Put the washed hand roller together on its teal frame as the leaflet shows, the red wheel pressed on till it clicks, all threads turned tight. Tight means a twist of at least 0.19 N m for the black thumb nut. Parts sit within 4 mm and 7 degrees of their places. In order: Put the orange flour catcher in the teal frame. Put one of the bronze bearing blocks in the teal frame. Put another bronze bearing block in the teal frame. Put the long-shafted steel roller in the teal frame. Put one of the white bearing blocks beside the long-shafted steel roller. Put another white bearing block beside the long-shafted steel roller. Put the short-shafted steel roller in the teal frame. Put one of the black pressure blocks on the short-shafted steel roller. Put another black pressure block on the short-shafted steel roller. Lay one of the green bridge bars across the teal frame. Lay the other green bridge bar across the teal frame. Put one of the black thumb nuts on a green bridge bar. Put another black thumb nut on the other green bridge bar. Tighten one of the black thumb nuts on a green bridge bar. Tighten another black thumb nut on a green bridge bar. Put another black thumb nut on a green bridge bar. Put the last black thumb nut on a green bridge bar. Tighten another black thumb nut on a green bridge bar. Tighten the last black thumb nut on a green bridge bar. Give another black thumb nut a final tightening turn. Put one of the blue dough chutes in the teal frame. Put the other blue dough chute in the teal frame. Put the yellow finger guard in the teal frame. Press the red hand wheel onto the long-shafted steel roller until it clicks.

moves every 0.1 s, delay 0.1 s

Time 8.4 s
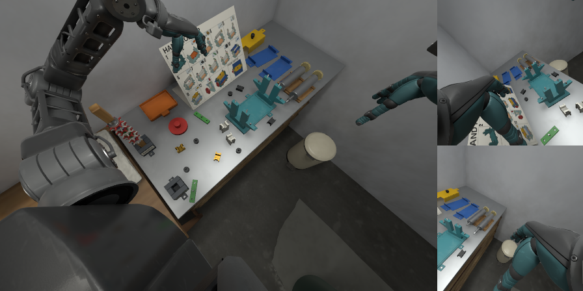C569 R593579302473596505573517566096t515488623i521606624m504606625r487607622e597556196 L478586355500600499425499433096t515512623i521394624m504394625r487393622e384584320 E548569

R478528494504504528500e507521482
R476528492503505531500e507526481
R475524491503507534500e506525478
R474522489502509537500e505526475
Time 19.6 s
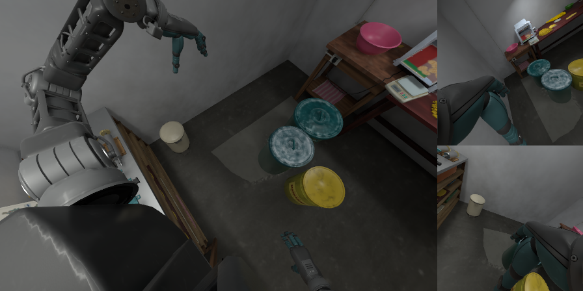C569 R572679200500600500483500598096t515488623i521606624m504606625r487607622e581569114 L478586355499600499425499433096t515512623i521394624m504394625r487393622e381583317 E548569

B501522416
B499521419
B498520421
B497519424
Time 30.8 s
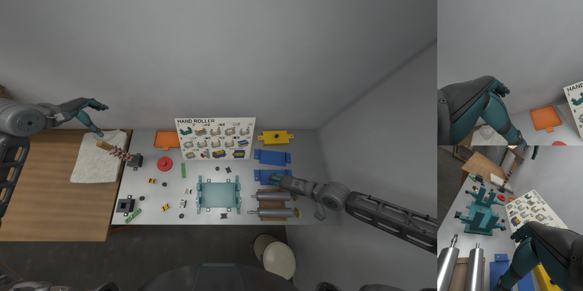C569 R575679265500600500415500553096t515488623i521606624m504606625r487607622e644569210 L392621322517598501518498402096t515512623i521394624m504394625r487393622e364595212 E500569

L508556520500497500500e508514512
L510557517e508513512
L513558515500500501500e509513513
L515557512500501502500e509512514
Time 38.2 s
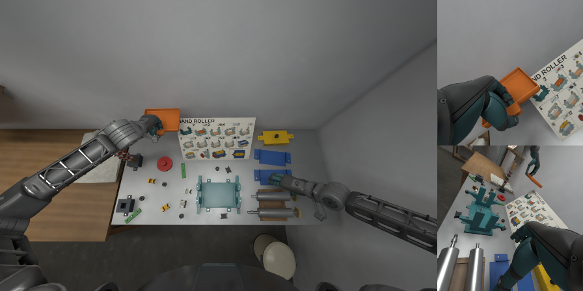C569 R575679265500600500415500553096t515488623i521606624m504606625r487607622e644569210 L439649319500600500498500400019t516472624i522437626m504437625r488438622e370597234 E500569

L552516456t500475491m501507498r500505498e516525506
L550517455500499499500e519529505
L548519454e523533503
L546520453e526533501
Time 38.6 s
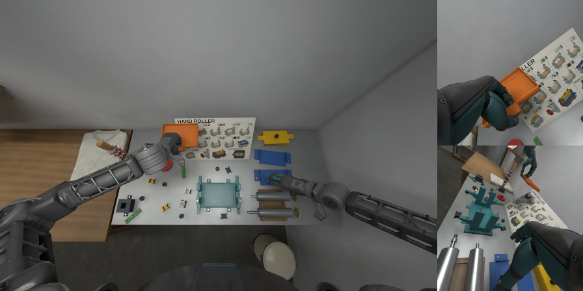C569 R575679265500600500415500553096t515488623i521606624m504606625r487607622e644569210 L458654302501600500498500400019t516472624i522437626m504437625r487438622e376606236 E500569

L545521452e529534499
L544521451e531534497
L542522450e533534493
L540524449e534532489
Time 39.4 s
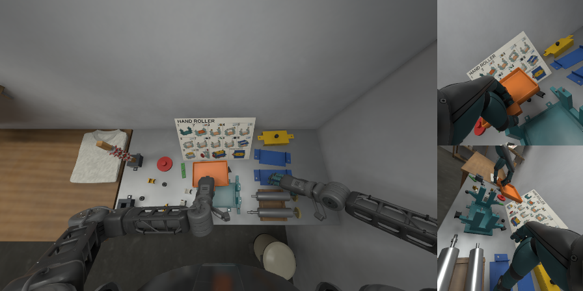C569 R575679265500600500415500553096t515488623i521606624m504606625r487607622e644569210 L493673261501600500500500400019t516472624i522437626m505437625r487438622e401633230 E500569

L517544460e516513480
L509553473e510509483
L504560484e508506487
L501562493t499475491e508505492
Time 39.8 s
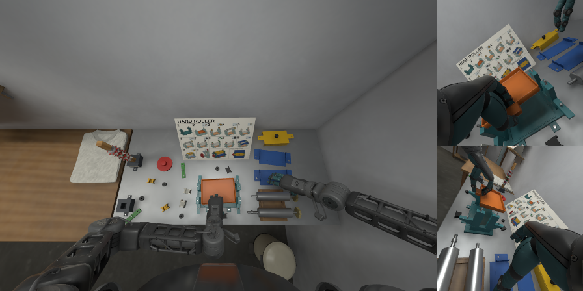C569 R575679265500600500415500553096t515488623i521606624m504606625r487607622e644569210 L501692244501600500500500400019t516472624i522437626m505437625r487438622e409639222 E500569

L500556497e510504495
L499540500
L500523500
L500509500
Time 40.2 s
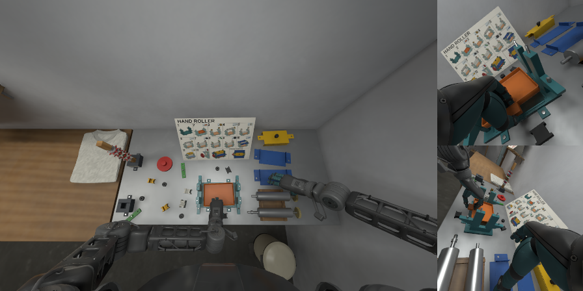C569 R575679265500600500415500553096t515488623i521606624m504606625r487607622e644569210 L501714242501600500500500400019t516472624i522437626m505437625r487438622e413641219 E500569

L500502501
L500499501
hold
hold
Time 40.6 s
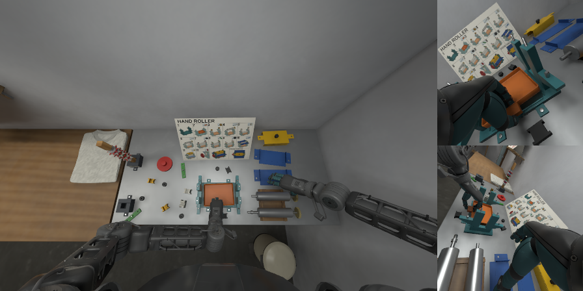C569 R575679265500600500415500553096t515488623i521606624m504606625r487607622e644569210 L501717242501600500500500400019t516472624i522437626m505437625r487438622e413641219 E500569

L499502500502501500500
L498506500503503499500
L497508499503503499500
L497508499503503499500
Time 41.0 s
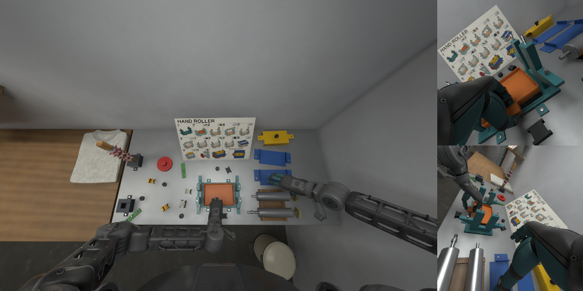C569 R575679265500600500415500553096t515488623i521606624m504606625r487607622e644569210 L501718242502600502497502400019t516472624i522437625m505437625r487438622e413641219 E500569

L498508499
L499508500
L500505501
hold
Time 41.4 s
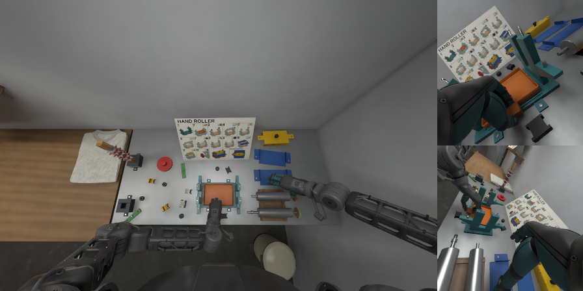C569 R575679265500600500415500553096t515488623i521606624m504606625r487607622e644569210 L500722242502600504495504400019t516472624i522437626m505437625r487438622e413641218 E500569

L500500500
hold
Lt499481494i499512496m500505498r501504499
Lt499494499i499504499m500502500r500501500
Lt500501500i500499500m500499500r500499500
Lt500503500i500497500m500497500r500497500
Lt500504500i501495500m500495500r500495500
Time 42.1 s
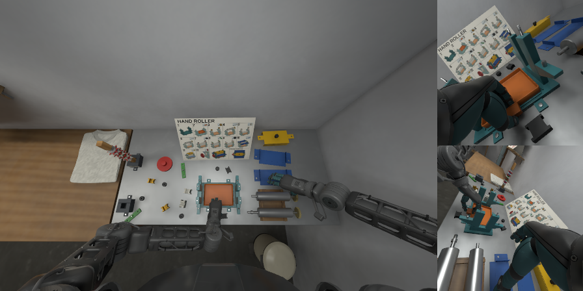C569 R575679265500600500415500553096t515488623i521606624m504606625r487607622e644569210 L500722242502600504495504400022t516474625i521436626m504436626r487437622e413641218 E500569

Lt500507500i500490500m500491500r500490500
Lt500504500i500493500m500493500
hold
Li499500500
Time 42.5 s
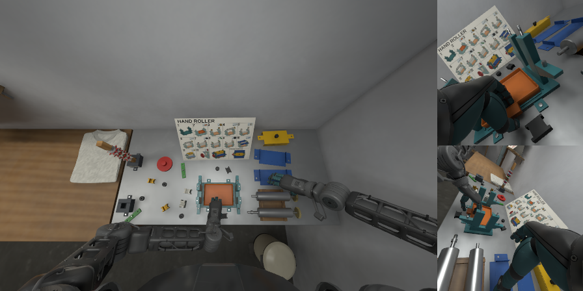C569 R575679265500600500415500553096t515488623i521606624m504606625r487607622e644569210 L500722242502600504495504400036t516479625i522428626m504428625r487428622e413641218 E500569

hold
Lt499499500
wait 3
L500497500
L500485500
L499471501e490496505
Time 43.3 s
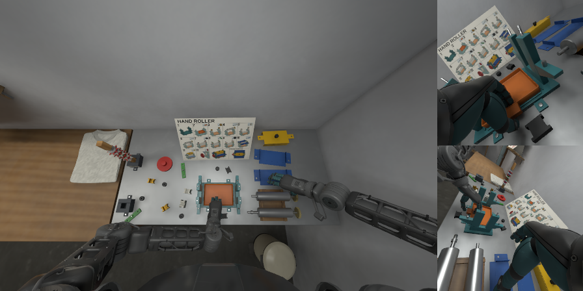C569 R575679265500600500415500553096t515488623i521606624m504606625r487607622e644569210 L500721242502600504495504400036t515479625i521428626m504427625r487427622e412641218 E500569

L495455504e483492508
L489443508e477489509
L479441513e470484509
L470445519499501500500e464478511
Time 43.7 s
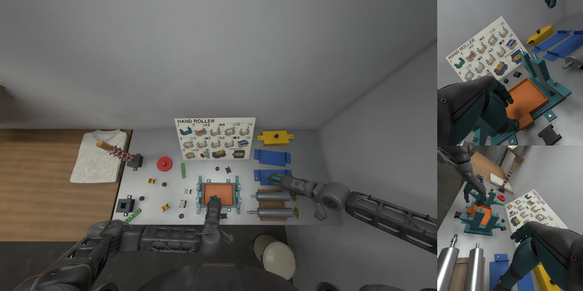C569 R575679265500600500415500553096t515488623i521606624m504606625r487607622e644569210 L498704243503600504495504400036t515478625i521428626m504427625r487427622e406638221 E500569

L460455524499502501500e457470511
L452465528499502501500e452462509
L446478529499503501500e449454504
L442488530499503501500e450449499
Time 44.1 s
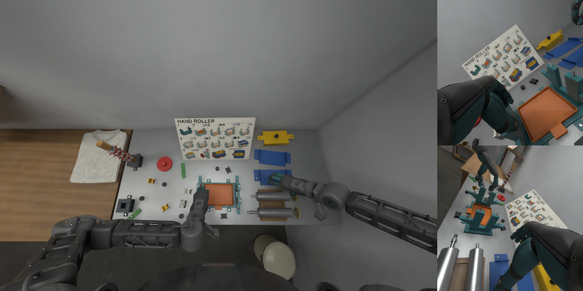C569 R575679265500600500415500553096t515488623i521606624m504606625r487607622e644569210 L483685253502600503493503400036t515478625i521428626m504427625r487427622e389626225 E500569

L440497529499503501500e455446493
L439504527499502501500e462447489
L439510525499502501500
L439515523499502501500
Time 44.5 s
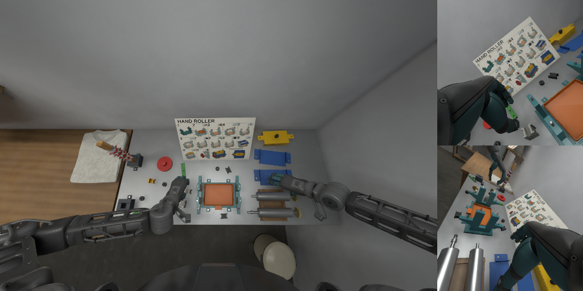C569 R575679265500600500415500553096t515488623i521606624m504606625r487607622e644569210 L458683265501600501489501401036t515478625i521428626m504427625r487427622e370604223 E500569

L439519521499502501500
L439523518
L440527516
L442529514
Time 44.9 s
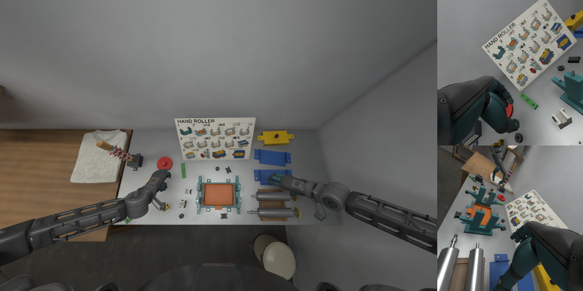C569 R575679265500600500415500553096t515488623i521606624m504606625r487607622e644569210 L432690273500600500487500401036t515478625i521428626m504427625r487427622e362588217 E500569

L444532511
L447533508
L460530505
L475525502
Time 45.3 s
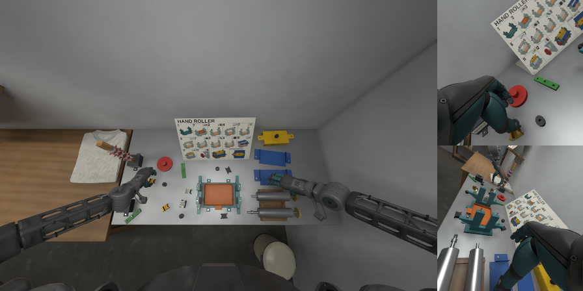C569 R575679265500600500415500553096t515488623i521606624m504606625r487607622e644569210 L408703278500600500487500401036t515478625i521428626m504427625r487427622e361586215 E500569

L488520501
L496516500e504510505
L500509500
hold
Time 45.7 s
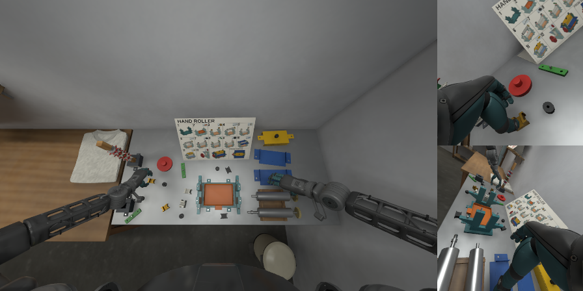C569 R575679265500600500415500553096t515488623i521606624m504606625r487607622e644569210 L401712278500600500487500401036t515478625i521428626m504427625r487427622e362590215 E500569

hold
hold
hold
L500513499
L501526498500499499500
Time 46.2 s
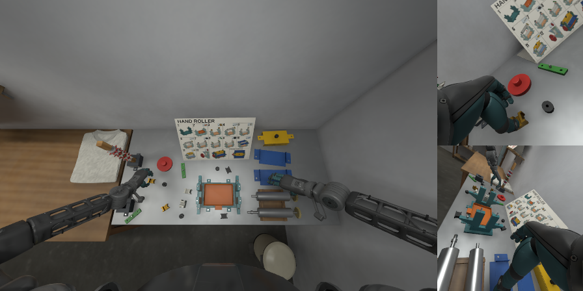C569 R575679265500600500415500553096t515488623i521606624m504606625r487607622e644569210 L401713279500600500487500401036t515478625i521428626m504427625r487427622e363591216 E500569

L502529497
L500521499
L499511500
hold
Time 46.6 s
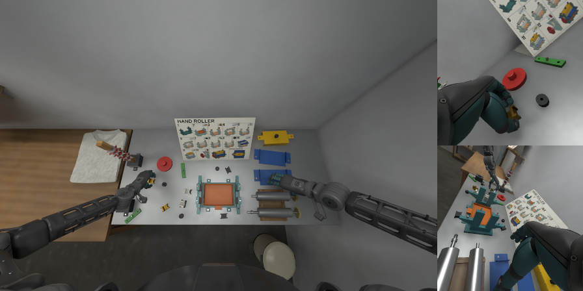C569 R575679265500600500415500553096t515488623i521606624m504606625r487607622e644569210 L402723278501600500488500401036t515478625i521428626m504427625r487427622e366599217 E500569

hold
hold
Lt500495500i500506500m500505500r500506500
hold
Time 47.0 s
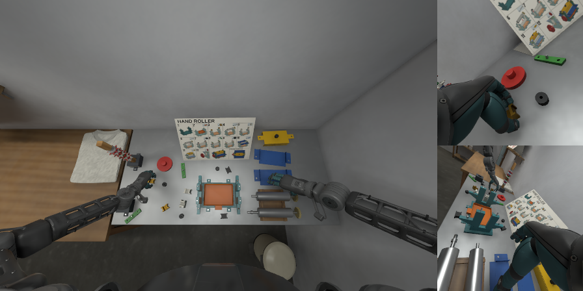C569 R575679265500600500415500553096t515488623i521606624m504606625r487607622e644569210 L402724278501600500488500401034t515477625i521429626m504428625r487428622e366600216 E500569

Lt500495500i500507500m500505500r500506500
Lt500495500i500507500m500505500r500506500
Lt500495500i500507500m500505500r500506500
Lt500500499i500502500m500505500r500506500
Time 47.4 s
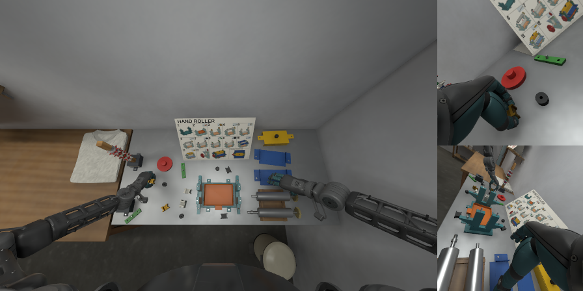C569 R575679265500600500415500553096t515488623i521606624m504606625r487607622e644569210 L402724278501600500488500401023t515473625i521436626m504435626r487435622e366600216 E500569

L500501500i500501499m500505500r500500499
Lm500505500
Lt500499500m500503500
Lt500493499i500505499m500500499r500501500
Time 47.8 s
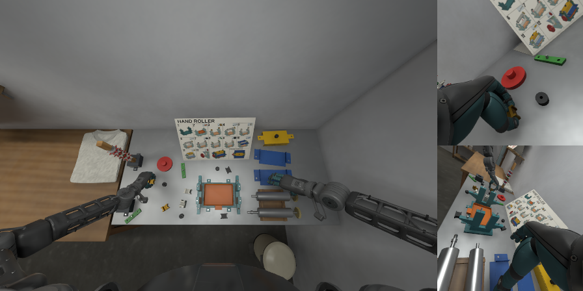C569 R575679265500600500415500553096t515488623i521606624m504606625r487607622e644569210 L402724278501600500488500401022t515475624i521437626m504440626r487436621e366600217 E500569

Lt501487497i500508498m500501498r500501500
L500500500t501483496i500510497m500503498
L500498500t501485496r500502500
L501486500
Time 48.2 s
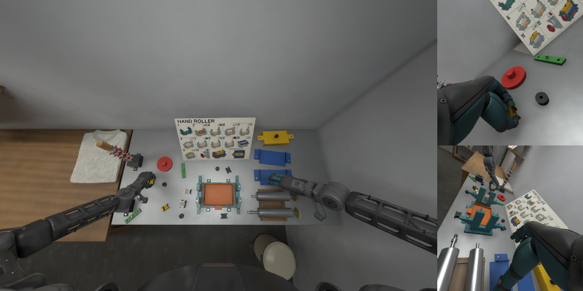C569 R575679265500600500415500553096t515488623i521606624m504606625r487607622e644569210 L401724278501600500488500401019t515473624i521438626m504440624r487437621e366600216 E500569

L502472500500502500500
L508459498500510501500r500503499
L518452494500518501500
L532452490500526500500
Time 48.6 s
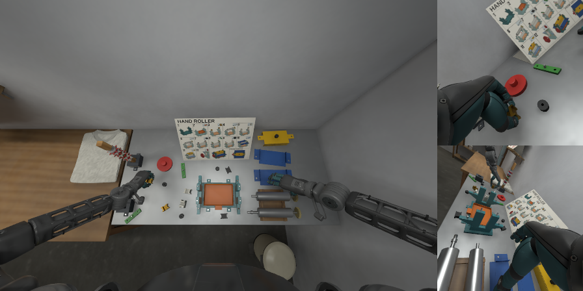C569 R575679265500600500415500553096t515488623i521606624m504606625r487607622e644569210 L404711277500600500479500402019t515473624i521438626m504440625r487437622e363592215 E500569

L542458487500531500500
L547467486500531500500
L547474486500529500500
L548479486500528500500
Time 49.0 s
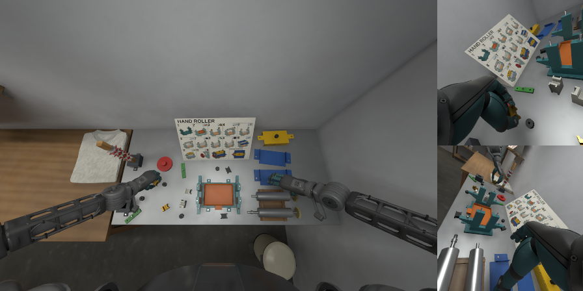C569 R575679265500600500415500553096t515488623i521606624m504606625r487607622e644569210 L424694271500600500437500422019t515473624i521438626m504440625r487437622e359580215 E500569

L550482485500529500500e503498522
L553484484499531500500e506500531
L558484483500534500500e511501543
L562485482500535500500e517504551
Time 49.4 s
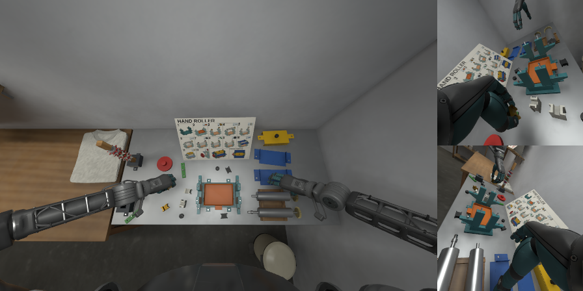C569 R575679265500600500415500553096t515488623i521606624m504606625r487607622e644569210 L443687266500600500413500451019t515473624i521438626m504440625r487437622e361579222 E500569

L560490482500533501500e523508555
L558492482500530500500e527512551
L550495485500521500500i499510497m500501500e525518537
L538499489500511500500
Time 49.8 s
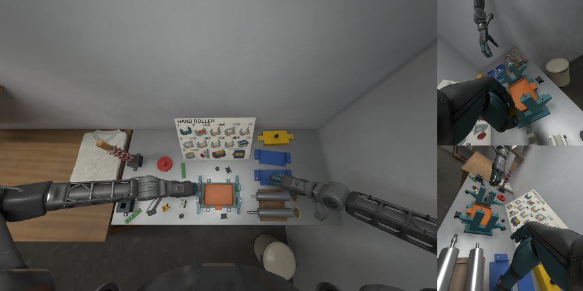C569 R575679265500600500415500553096t515488623i521606624m504606625r487607622e644569209 L467683258500600500400500494019t515473624i521438626m504440625r487437622e369583243 E500569

L520506494
L506510499
L499507501500500499500
hold
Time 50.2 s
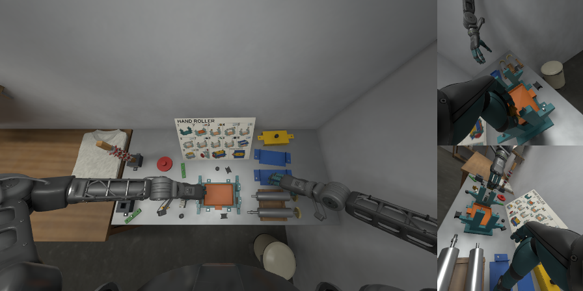C569 R575679265500600500415500553096t515488623i521606624m504606625r487607622e644569210 L474686256500600500400500500019t515473624i521437626m504440625r487437622e375589250 E500569

hold
hold
L501503500500501498500
L502506500500503496500
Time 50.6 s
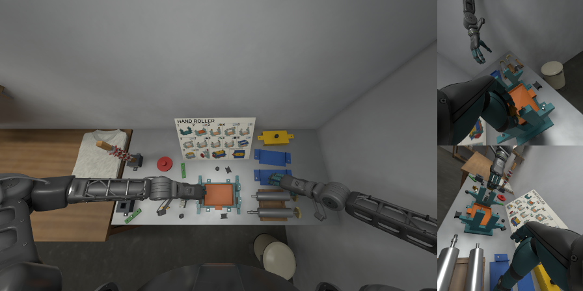C569 R575679265500600500415500553096t515488623i521606624m504606625r487607622e644569210 L474686256500600500400500500019t515473624i521437626m504440625r487437622e375589250 E500569

L502509500
L501512500
L500519499
L500526500
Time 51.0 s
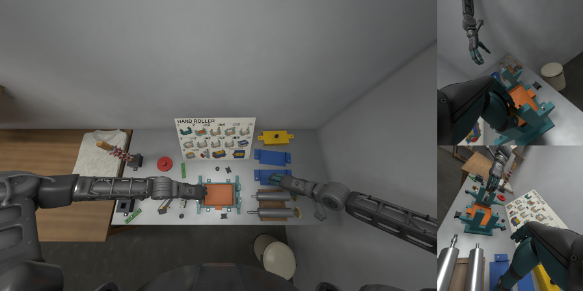C569 R575679265500600500415500553096t515488623i521606624m504606625r487607622e644569210 L475691256504600500400504502019t515473624i521437626m504440625r487437622e377590252 E500569

L500530500
L500531500
L500531500
L500529500
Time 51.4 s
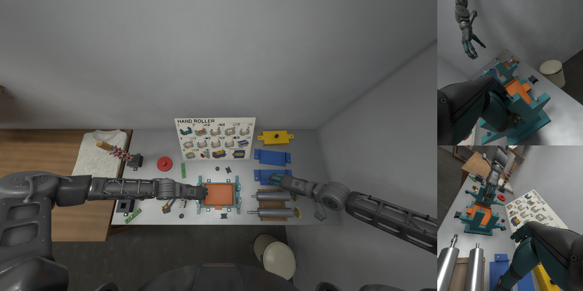C569 R575679265500600500415500553096t515488623i521606624m504606625r487607622e644569210 L475705256504600500400504502019t515473624i521438626m504440625r487437622e382598253 E500569

L501522500
L500514500
L500507500
hold
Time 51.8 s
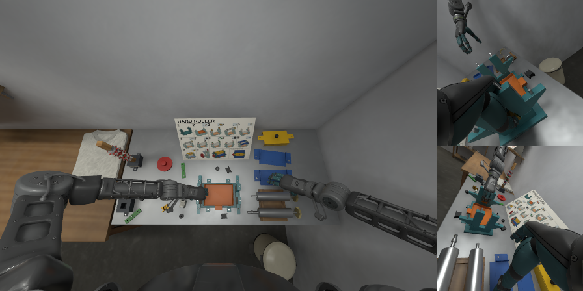C569 R575679265500600500415500553096t515488623i521606624m504606625r487607622e644569210 L475712256504600500400504502019t515473624i521438626m504440625r487438622e385601254 E500569

hold
hold
Lt501493498i500505498r501502499
Lt500501500i500501500m500501500r500501500
Lt500502500i500498500m500498500r500498500
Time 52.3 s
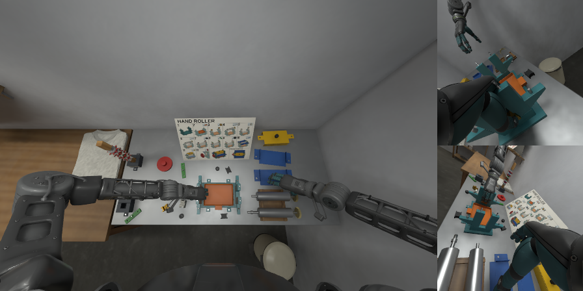C569 R575679265500600500415500553096t515488623i521606624m504606625r487607622e644569210 L475712256504600500400504502019t515473624i521438626m504441625r487438621e385602254 E500569

Lt500504500i500496500m500495500r500495500
Lt500507500i500490500m500487500r500489500
Lt500506500i500491500r500491500
Lt500501500i500495499r500495500
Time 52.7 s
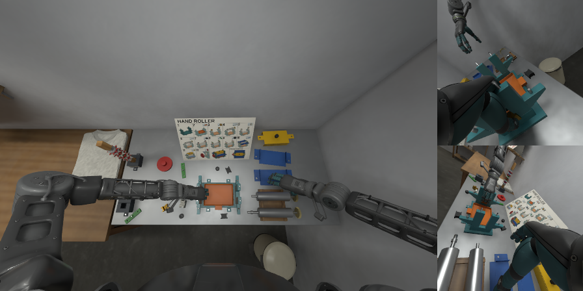C569 R575679265500600500415500553096t515488623i521606624m504606625r487607622e644569210 L475712256504600500400504502029t515478624i521433626m504435625r487432622e385602254 E500569

hold
hold
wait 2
L500499500
L500491500
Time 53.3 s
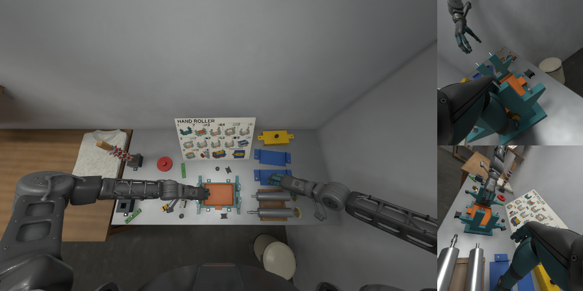C569 R575679265500600500415500553096t515488623i521606624m504606625r487607622e644569210 L475712256504600500400504502036t515479624i521428625m504428625r487427622e385602254 E500569

L500477500
L499463500500498499500
L498453500500494500500
L496453498500487500500
